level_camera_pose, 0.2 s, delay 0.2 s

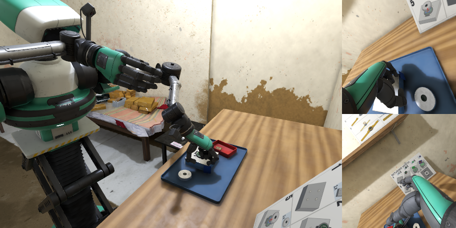R -57 103 540, 87 35 34, 34 6 -94, 96, tips 15 -12 123, 21 106 124, 4 106 125, -13 107 122, -28 104 102. L 98 471 624, -1 100 1, -98 -1 17, 22, tips 16 -21 107, 17 -72 108, 6 -44 74, -10 -40 66, -21 -39 59. Base. Camera 502, -1 39 92, 100 3 0
R486526385587535534534506406096t500500500i500500500m500500500r500500500l500500500 L524618406499600501402499517022t500500500i500500500m500500500r500500500l500500500 B500500500

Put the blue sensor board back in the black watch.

L524618404499600501402499517022
